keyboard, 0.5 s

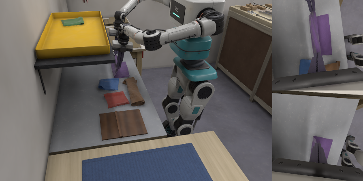R -142 661 1487, -13 98 -17, 97 16 20, 2. L -105 661 1284, -18 98 11, 97 16 21, 2. Base. Camera 756, 1 56 83, 100 -1 0

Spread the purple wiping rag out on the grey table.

R> a29 r11 s7 k2 j9 x2 L> a31 r12 s7 k2 j9 x2
